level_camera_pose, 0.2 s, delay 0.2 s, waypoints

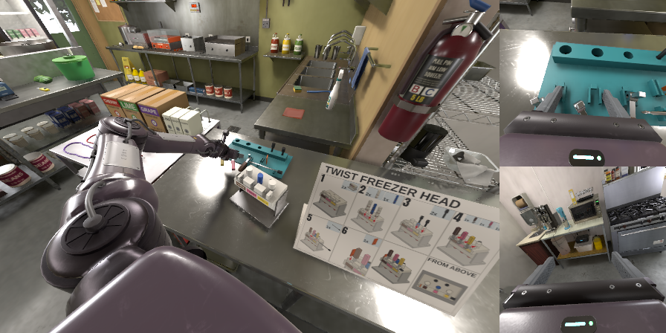R 537 161 -462, 95 26 -17, -23 24 -94, 110. L -82 589 716, 36 67 66, 88 0 -48, 79. Base. Head 40 44. Camera 613, 0 69 72, 100 0 0
R634540134595526483477524406110 L480647429536567566588500452079 B500500500 E500500

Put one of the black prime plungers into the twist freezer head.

R634540135 L480643429535567566588500453079 E499500
